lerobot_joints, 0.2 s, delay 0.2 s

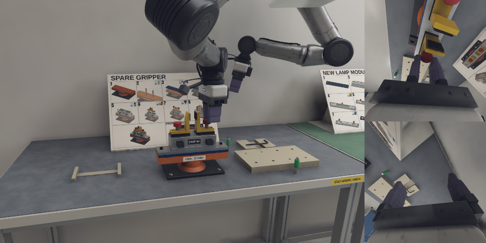R joints -40 0 0 140 -1 -87 0, 188 -233 209, 23 0 -97, 0 -100 0, 94. L joints 49 34 -109 121 38 -77 -50, 250 111 167, -1 0 -100, 51 -86 0, 23. Torso joints 651. Base. Camera 179 923 392, 19 -94 -28, -98 -20 0
{"right_j1.pos": -40.0, "right_j2.pos": -0.4, "right_j3.pos": -0.1, "right_j4.pos": 139.9, "right_j5.pos": -0.6, "right_j6.pos": -86.9, "right_j7.pos": -0.2, "right_grip.pos": 100, "left_j1.pos": 49.4, "left_j2.pos": 34.3, "left_j3.pos": -108.7, "left_j4.pos": 120.9, "left_j5.pos": 38.5, "left_j6.pos": -76.7, "left_j7.pos": -50.2, "left_grip.pos": 24, "t1.pos": 651.0, "forward.pos": 0.0, "left.pos": 0.0, "turn_left.pos": 0.0}

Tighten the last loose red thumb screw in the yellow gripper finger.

{"right_j1.pos": -39.9, "right_j2.pos": -0.4, "right_j3.pos": 0.0, "right_j4.pos": 139.8, "right_j5.pos": -0.4, "right_j6.pos": -86.8, "right_j7.pos": -0.2, "right_grip.pos": 100, "left_j1.pos": 60.9, "left_j2.pos": 31.2, "left_j3.pos": -123.2, "left_j4.pos": 121.4, "left_j5.pos": 40.0, "left_j6.pos": -68.4, "left_j7.pos": -91.9, "left_grip.pos": 40, "t1.pos": 651.8, "forward.pos": 0.2, "left.pos": 0.0, "turn_left.pos": 0.0}
